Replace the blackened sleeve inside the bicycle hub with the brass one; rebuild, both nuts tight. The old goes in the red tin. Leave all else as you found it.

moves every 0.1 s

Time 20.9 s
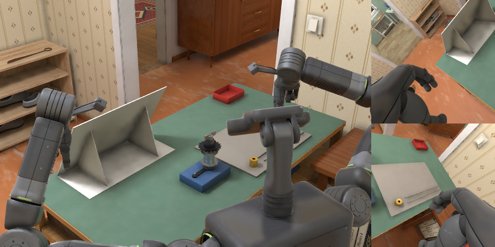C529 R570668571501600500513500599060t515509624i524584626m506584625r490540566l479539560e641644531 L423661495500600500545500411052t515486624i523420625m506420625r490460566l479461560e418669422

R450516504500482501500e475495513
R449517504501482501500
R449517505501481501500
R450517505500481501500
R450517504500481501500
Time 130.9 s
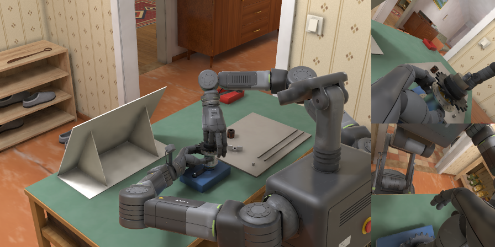C529 R528708583501600501511501401079t516501625i524594626m507594626r490540566l478539560e595657595 L520726595596515525526501403034t516477624i525428625m506429625r490457556l478458551e469695487

R489499492499518501500t492501499e508511506
R488499493499518501500e506510506 Lt501462485i497520494m500516495
R487499493499518501500e504512506
R486499494499518501500t490503500e504511505
R486499496500518501500t489503500e504508504
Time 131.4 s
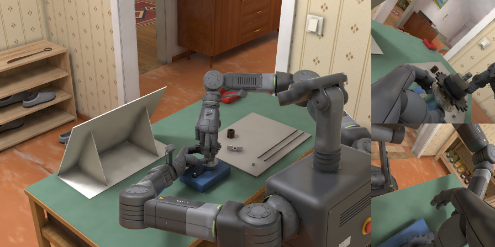C529 R522709581501600501477501403081t519498624i524594626m507594626r490540566l478539560e599661598 L520726595596515525526501403034t516477624i524428625m506429625r490457556l478458551e469695487

R485499497500518501500e503503502
R484499499500517501500t487504499e502499500
R484498501499517501500t486506499
R484498502499517501500t483506499
R485499504500517502500t481505499
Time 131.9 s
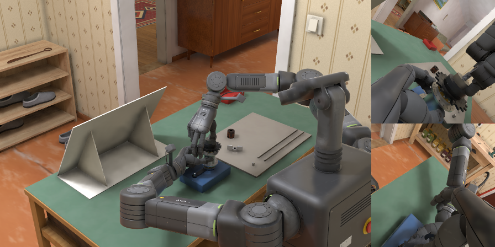C529 R516708581502600500446501416079t521500625i524594626m507594626r490540566l478539560e602661599 L520726595596515526526501403034t516477624i524428625m506428625r490457556l478458551e469694487

R485499507501517502500t480505499
R486500510500517501500t480502498e502495500
R489500511500518501500t485496498e503493499
R492500511500518501500t492492498e504495500
R495499511499518501500t498491499e506494500
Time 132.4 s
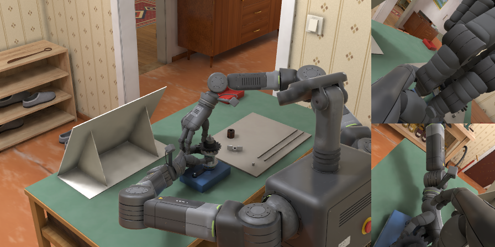C529 R510709587501600501421501438075t501504623i524594626m507594626r490540566l478539560e603657598 L520726595596515525526501403034t516477624i524428625m506428625r490457556l478458551e469695487

R496498510499518501500t503493500
R497499511500519501500t506493500
R498499511500519501500t509492500
R500499511500518501500t511492500
R501499511500519500500t513491500
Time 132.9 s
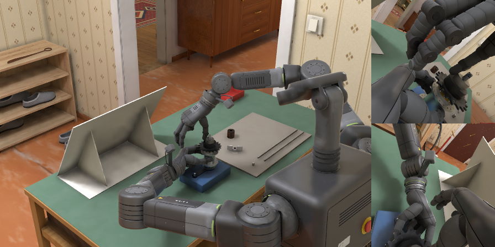C529 R507708592500600501407500464076t505503624i524594626m507594626r490540566l478539560e606653597 L520726595596515525526501403034t516477624i524428625m506428625r490457556l478458551e469695487

R503499510499519500500t513491500e506485495
R504499509499519501500t513491499
R506499508500519501500t514491499
R507500507500519500500t514491499
R507500505499519500500t513491499
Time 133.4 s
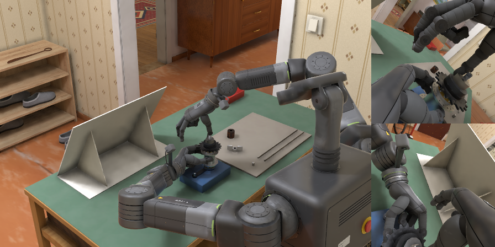C529 R509708600500600501400500500081t512498624i524594626m507594626r490540566l478539560e609644594 L520726595596515525526500403034t516477624i524428625m506429625r490457556l478458551e469694487

R507499504499520500500t513493499e502484491
R507499503500520500500e502487492
R506498502500519500500t511498500e501488492
R503498500500514501500t509501500e500491494
Rt507503501
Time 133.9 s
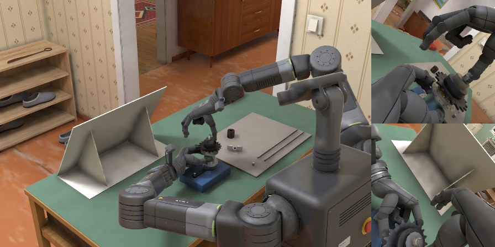C529 R513709603500600501404500528087t518492623i524594626m507594626r490540566l478539560e611638591 L520726595596515525526501403034t516477624i524428625m506428625r490457556l478458551e469695487

R499498496t506505501
Rt505506501
Rt505508501
R500498493t505508501
R503499489499499500500t504509501
R503499486e504503503
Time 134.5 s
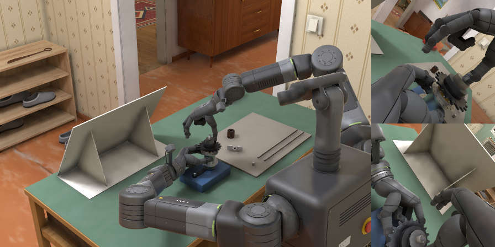C529 R514709601501600501404501528082t516498624i524594626m507594626r490540566l478539560e612637590 L520726595596515525526500403034t516477624i524428625m506429625r490457556l478458551e469695487

R500498484499498501500t505507501e502504503
R495498484500498501500e498504502
R491498486500498500500t505507501e493505502
R488499489499498500500t504508501e491508503
R486498494499498501500e490509503
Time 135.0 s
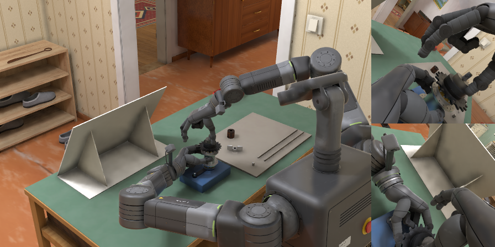C529 R511709595501600500403501524083t521496624i524594626m507594626r490540566l478539560e611640592 L520726595596515525526501403034t516477624i524428625m506428625r490457556l478458551e469695487

R487499500500498501500t499509501e491511504
R489499505500498501500t497510502
R494499508500498501500t493509501
R498500510500498501500t491509501
R500500510t489507501
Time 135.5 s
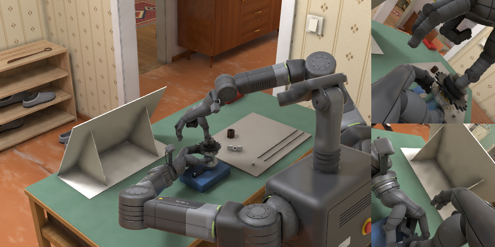C529 R507708597500600500402500521078t528502625i524594626m507594626r490540566l478539560e608644594 L520726594596515526526501403034t515477624i524428626m506428625r490457556l478458551e469695487

Rt484505501
R502501504500498500500t484500500
Rt482496499
Rt487492498
Rt489490498
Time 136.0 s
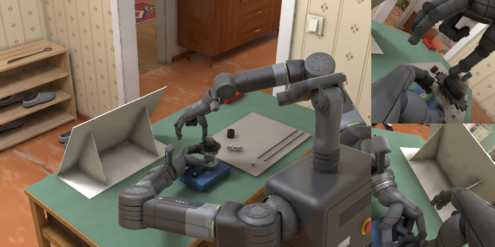C529 R507708599501600500402501520069t511510625i524594626m507594626r490540566l478539560e608645594 L520726595596515525526501403034t516477624i524428625m506428625r490457556l478458551e469695487

R504501501t493488498
R505501503t495487498
R506501504t497485498
R508501504t498483497
R509501502t501482497
